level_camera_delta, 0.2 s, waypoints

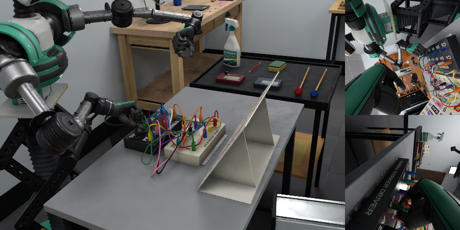R -166 684 1243, 72 60 -35, 44 -1 90, 0, tips 12 37 123, 16 59 126, 6 45 63, -10 43 56, -22 42 51. L 25 476 1451, 24 43 -87, 96 1 27, 8, tips 15 -30 124, 15 -63 125, 6 -43 74, -10 -40 66, -22 -39 59. Base. Camera 1550, -3 46 89, 100 7 0

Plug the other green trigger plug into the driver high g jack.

R500501499499500502501t501504499i501496499m500500500r500500500l500500500 L501500500500500500501t500500500i500500501m500500500r500500499l501499499 B500500500
